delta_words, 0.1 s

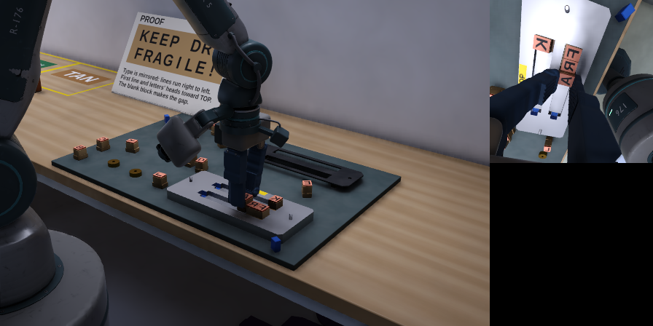R -4 467 879, -1 100 0, -61 -1 -79, 20. Base. Camera 523, 1 41 91, 100 -1 0

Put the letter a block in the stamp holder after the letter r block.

R right 1 down 8 near 1 close 20
